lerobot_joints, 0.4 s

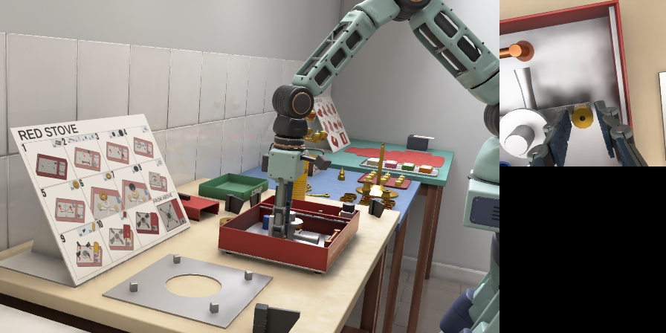R joints -14 43 24 101 -25 41 -136, 459 268 879, 0 0 -100, -12 99 0, 34. Torso joints 384. Base. Camera 110 1331 1236, 37 -91 -19, -92 -39 8
{"j1.pos": -13.8, "j2.pos": 43.0, "j3.pos": 24.2, "j4.pos": 100.8, "j5.pos": -24.9, "j6.pos": 41.5, "j7.pos": -135.5, "grip.pos": 25, "t1.pos": 383.8, "forward.pos": 0.0, "left.pos": 0.0, "turn_left.pos": 0.0}

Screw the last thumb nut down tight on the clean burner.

{"j1.pos": -16.0, "j2.pos": 42.3, "j3.pos": 21.3, "j4.pos": 100.8, "j5.pos": -21.8, "j6.pos": 41.0, "j7.pos": -125.3, "grip.pos": 10, "t1.pos": 383.8, "forward.pos": 0.0, "left.pos": 0.1, "turn_left.pos": 0.0}
